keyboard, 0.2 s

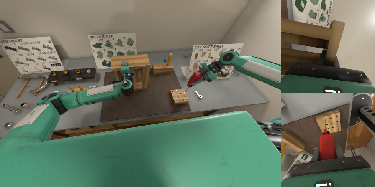R 353 496 406, -52 85 -1, 3 0 -100, 42. L -103 425 505, -14 0 99, 0 -100 0, 18. Base. Head -9 58. Camera 701, 0 85 52, 100 0 0

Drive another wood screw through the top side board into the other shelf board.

R> f1 x10 L> x18
